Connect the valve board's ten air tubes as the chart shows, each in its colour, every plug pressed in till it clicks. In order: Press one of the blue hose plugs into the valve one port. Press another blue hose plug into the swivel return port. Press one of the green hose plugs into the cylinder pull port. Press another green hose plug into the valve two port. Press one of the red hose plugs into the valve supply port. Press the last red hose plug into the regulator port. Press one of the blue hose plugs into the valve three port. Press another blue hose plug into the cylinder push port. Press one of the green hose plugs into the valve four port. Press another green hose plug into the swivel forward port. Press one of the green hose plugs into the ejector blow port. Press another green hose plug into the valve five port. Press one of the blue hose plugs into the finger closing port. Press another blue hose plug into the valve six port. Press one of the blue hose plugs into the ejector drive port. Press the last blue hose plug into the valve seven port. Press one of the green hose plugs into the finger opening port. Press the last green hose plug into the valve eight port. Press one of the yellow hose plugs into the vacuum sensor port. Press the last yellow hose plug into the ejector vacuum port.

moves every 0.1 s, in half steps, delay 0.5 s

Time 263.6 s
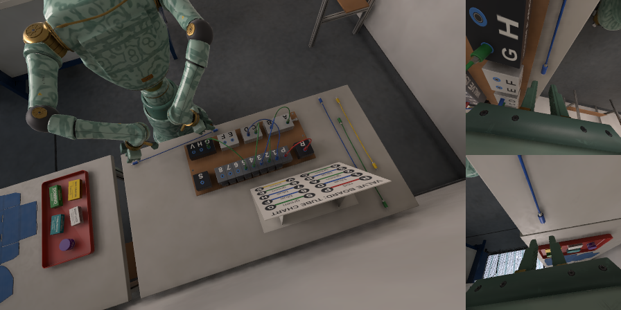C571 R366729323445581478537500407024e332652334 L461729362545587519461500592024e463643407

R506538499502496499500 L505538502
R506542499 L504540500
R502538499500498500500 L503538501
R500532500 L501532502
R498526501 L501528502
R500520500499498498500 L501520502
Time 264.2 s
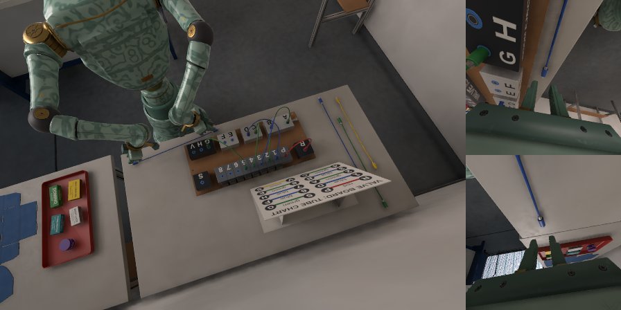C571 R367734322446581478538500407024e334656335 L462734362544588518461500592024e463646406

R501514502 L500512500
L498506501
hold
hold
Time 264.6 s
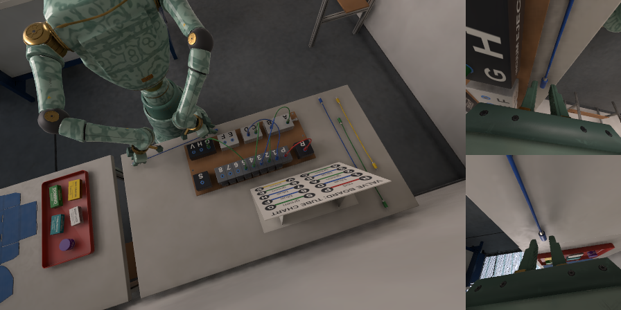C571 R368742322446581478539500408024e335661336 L463742362545588518462500592024e462652406

R501502502502500499476 L498502501500500500477
R501498502 L498498501
hold
hold
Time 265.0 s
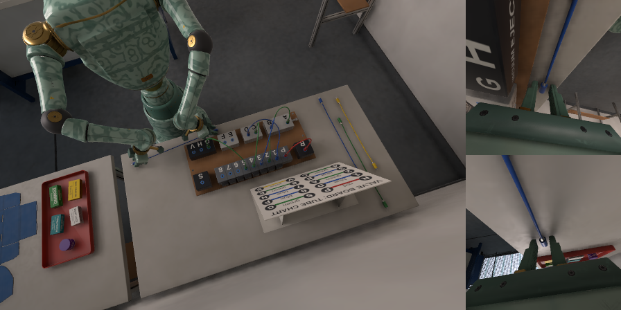C571 R368743322446581476539499408024e335662336 L463743362545587518461501592023e461653406

hold
hold
R500494500 L500492500
R503486501 L497486499
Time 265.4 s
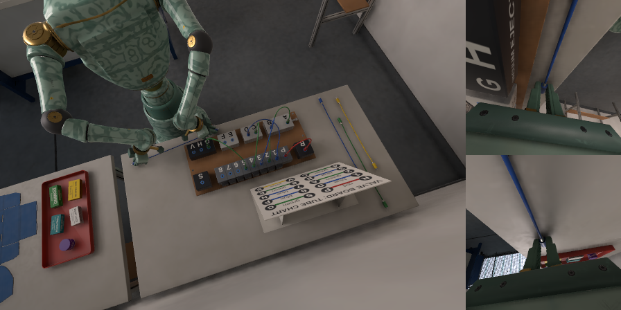C571 R368743322446581477539500408012e335662336 L463743362545587518462500592012e461653406

R506474504 L495476498498500501500
R507464506501500497500 L490464498497500504500
R508450503506500490500 L490450498491498509500
R505440502513500481500e449470486 L490438498484496517500
